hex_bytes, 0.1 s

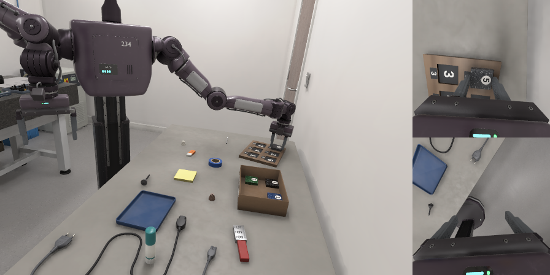R -423 301 686, 0 100 0, -88 0 -47, 110. L 414 497 1242, -3 100 8, 90 6 -43, 49. Base. Camera 530, 3 36 93, 100 -8 0

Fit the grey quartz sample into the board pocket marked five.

8008008008008008000007ED811800800800800A43800800800
